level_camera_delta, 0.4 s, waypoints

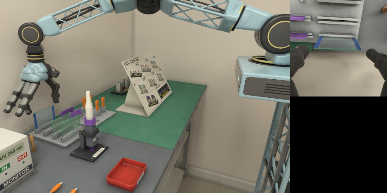R -413 344 822, 0 100 -1, -42 -1 -91, 110, tips 0 -69 176, 30 125 157, 0 65 178, -30 125 157. Base. Camera 468, 1 34 94, 100 -3 0

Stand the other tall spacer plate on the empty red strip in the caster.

R501524501500500500499t500501500i500500500m500501500r500499500 B500500500
